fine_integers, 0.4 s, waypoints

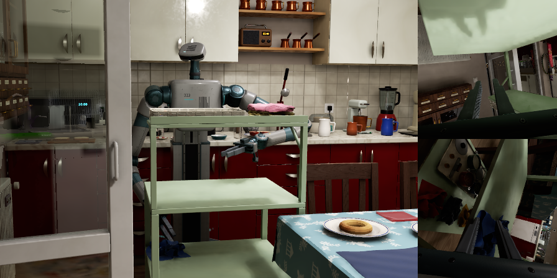R 449 -186 504, 78 37 -50, 45 21 87, 36. L 531 77 947, 50 -85 -17, 86 51 0, 26. Base. Camera 2793 -467 1301, -97 20 -12, 20 98 1
44908,-18559,50382,12552,19702,11448,3625,53120,7742,94654,8967,15672,-7570,2623,0,0,0

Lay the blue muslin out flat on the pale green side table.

46251,-18490,50403,12742,19594,11463,3625,53138,7769,94638,8959,15737,-7600,2623,-3,-3,3
